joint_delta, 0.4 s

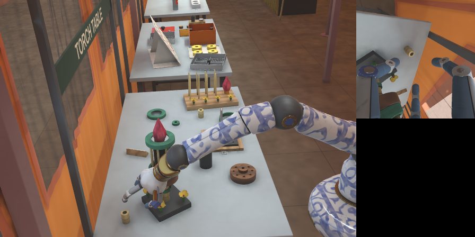R joints -9 53 -9 67 -27 28 50, 795 -26 145, 58 -27 -76, 70 -31 64, 78, tips 0 -47 147, 41 23 147, -40 23 147. Torso joints 529. Base. Camera 637 971 985, 0 -87 -49, -100 3 -6

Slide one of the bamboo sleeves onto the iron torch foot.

R490545476499498455531499t500500500i500500500m500501500 B500500500
